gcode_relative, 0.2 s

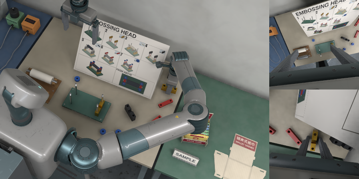R 682 -343 21, 0 -1 -100, 98 22 0, 36. L 518 65 352, 0 0 -100, 0 -100 0, 128. Base. Camera -295 -490 1617, 48 16 -86, 47 -87 10

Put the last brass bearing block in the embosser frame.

T1 G91 G1 X0.0 Y0.0 Z0.0 A0.0 B0.0 C0.0 S0.1
